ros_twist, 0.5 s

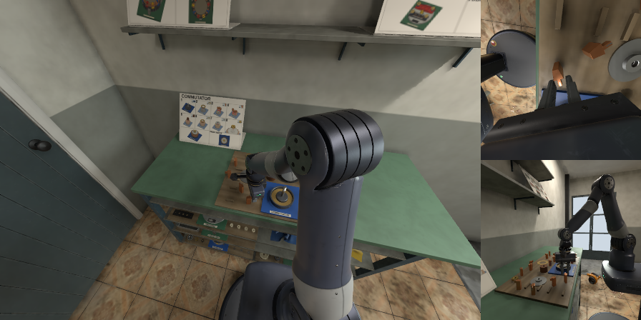R 404 197 59, 1 0 -100, 91 41 0, 22. Base. Camera 20 172 690, 68 15 -72, 22 -98 0

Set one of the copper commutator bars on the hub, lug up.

twist: {linear: {x: 0.000, y: -0.001, z: -0.001}, angular: {x: 0.00, y: 0.00, z: 0.00}}
gripper: {position: 0.000}
cmd_vel: {linear: {x: 0.000, y: 0.000}, angular: {z: 0.000}}
